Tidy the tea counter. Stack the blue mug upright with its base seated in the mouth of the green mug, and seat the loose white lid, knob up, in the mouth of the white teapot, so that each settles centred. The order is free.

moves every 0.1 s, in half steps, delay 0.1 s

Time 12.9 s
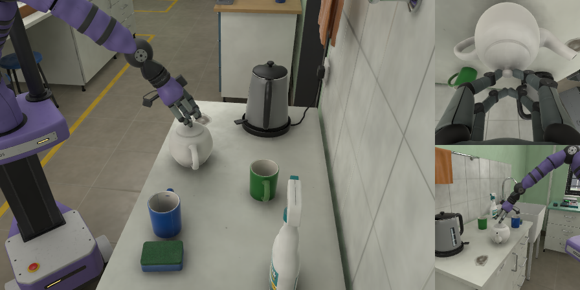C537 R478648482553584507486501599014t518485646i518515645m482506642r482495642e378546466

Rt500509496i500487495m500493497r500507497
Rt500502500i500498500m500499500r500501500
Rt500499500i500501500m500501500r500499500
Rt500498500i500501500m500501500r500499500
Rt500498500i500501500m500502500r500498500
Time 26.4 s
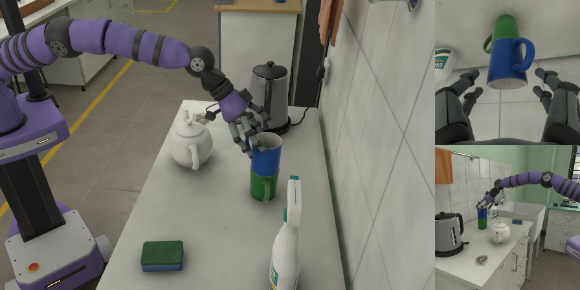C537 R522637443561576480531500595096t519444647i518556647m482556647r482444647e400572467

R428436523
R428446523502500502500
R441458519
R457470514
R476484510
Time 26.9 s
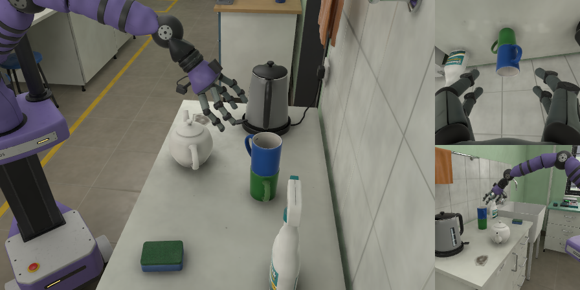C537 R504622448561577480531500595096t519444647i518556647m482556647r482444647e385551470

hold
hold
hold
hold
hold
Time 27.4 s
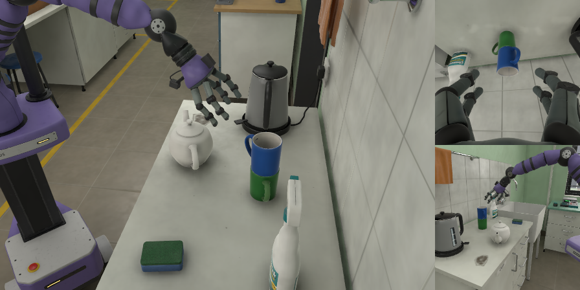C537 R502621449561577481531500595096t519444647i518556647m482556647r482444647e384550470

hold
hold
hold
hold
hold
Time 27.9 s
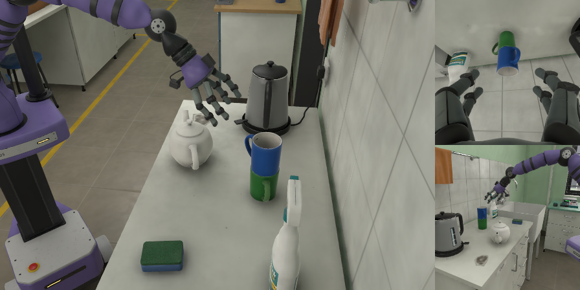C537 R502621449561577481531500595096t519444647i518556647m482556647r482444647e384550470

hold
hold
hold
hold
hold
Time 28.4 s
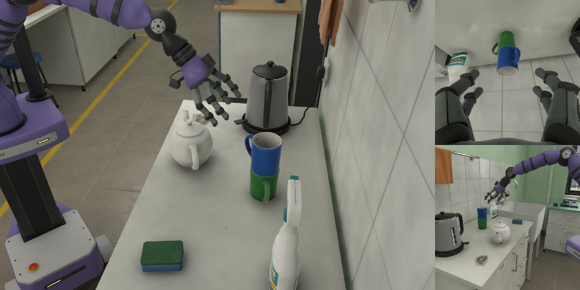C537 R502621449561577481531500595096t519444647i518556647m482556647r482444647e384550470

done
